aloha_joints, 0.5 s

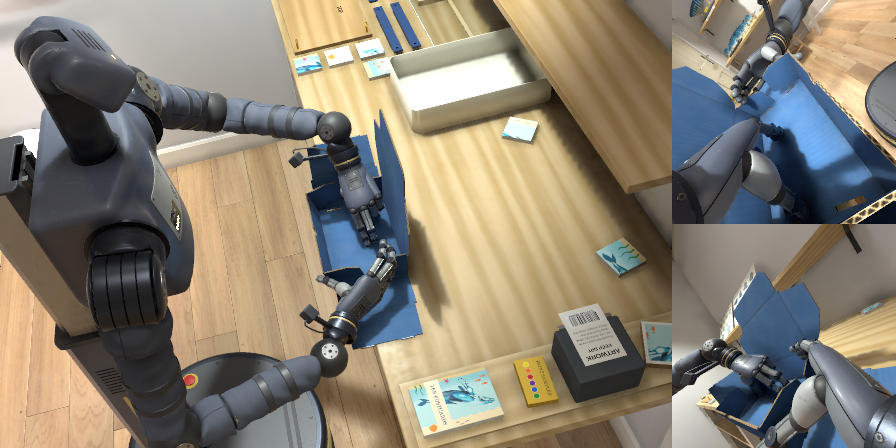R joints -9 13 -19 98 113 -37 -35, 413 14 849, -2 99 -15, 94 7 32, 96, tips 17 -28 113, 21 121 113, 5 124 113, -7 121 113, -29 116 93. L joints 23 41 -37 102 72 -66 -58, 463 154 795, 15 -1 -99, -5 100 -2, 96, tips 14 12 123, 24 -107 124, 6 -105 125, -10 -40 66, -21 -39 59. Torso joints 702. Base. Camera 350 -924 2030, 3 66 -75, 97 -19 -13
[0.402, 0.712, -0.647, 1.777, 1.265, -1.154, -1.019, 1.00, 0.014, 0.012, 0.123, 0.024, -0.107, 0.124, 0.006, -0.105, 0.125, -0.010, -0.040, 0.066, -0.021, -0.039, 0.059, -0.160, 0.227, -0.340, 1.703, 1.975, -0.645, -0.610, 1.00, 0.017, -0.028, 0.113, 0.021, 0.121, 0.113, 0.005, 0.124, 0.113, -0.007, 0.121, 0.113, -0.029, 0.116, 0.093, 0.702, 0.000, 0.000, 0.000]

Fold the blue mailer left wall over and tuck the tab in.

[0.495, 0.780, -0.591, 1.942, 1.345, -1.294, -0.863, 1.00, 0.016, 0.013, 0.123, 0.023, -0.106, 0.124, 0.006, -0.107, 0.126, -0.010, -0.040, 0.065, -0.021, -0.040, 0.059, -0.155, 0.226, -0.342, 1.686, 1.976, -0.643, -0.597, 1.00, 0.015, -0.026, 0.115, 0.021, 0.121, 0.113, 0.004, 0.124, 0.113, -0.013, 0.120, 0.114, -0.029, 0.116, 0.093, 0.701, 0.000, 0.000, 0.000]
